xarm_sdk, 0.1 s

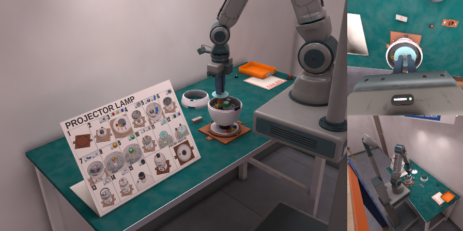R 364 139 171, -1 0 -100, 9 -100 0, 12. Base. Camera -411 1208 790, 61 -63 -48, -74 -67 -5
arm.set_servo_cartesian([364.0, 138.5, 171.5, 179.8, 0.5, 5.0])
arm.set_gripper_position(93)
base.move(0.0, 0.0, 0.0)

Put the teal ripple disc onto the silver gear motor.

arm.set_servo_cartesian([363.9, 138.7, 162.3, 179.8, 0.5, 4.9])
arm.set_gripper_position(0)
